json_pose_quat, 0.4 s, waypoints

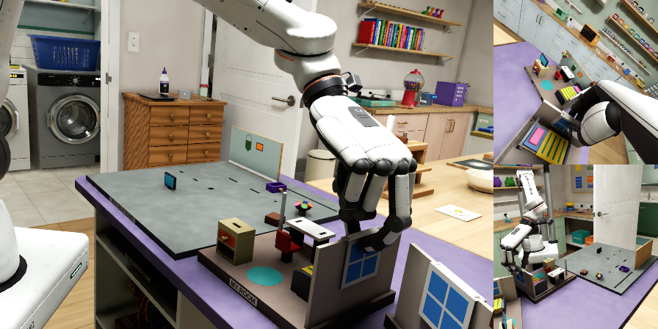R 641 -7 141, 2 -2 -100, 63 -77 3, 10, tips 21 52 176, 34 83 177, 9 83 177, -14 61 79, -31 59 72. Base. Camera 459 -566 378, 1 97 -26, 100 1 10
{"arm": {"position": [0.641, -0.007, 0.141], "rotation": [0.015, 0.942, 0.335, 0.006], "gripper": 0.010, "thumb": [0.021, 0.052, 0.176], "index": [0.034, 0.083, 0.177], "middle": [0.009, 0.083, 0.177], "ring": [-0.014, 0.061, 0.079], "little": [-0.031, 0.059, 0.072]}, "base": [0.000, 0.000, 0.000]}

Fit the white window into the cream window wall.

{"arm": {"position": [0.641, -0.007, 0.140], "rotation": [0.015, 0.942, 0.335, 0.005], "gripper": 0.018, "thumb": [0.021, 0.046, 0.176], "index": [0.033, 0.088, 0.178], "middle": [0.009, 0.089, 0.177], "ring": [-0.014, 0.060, 0.081], "little": [-0.030, 0.059, 0.073]}}
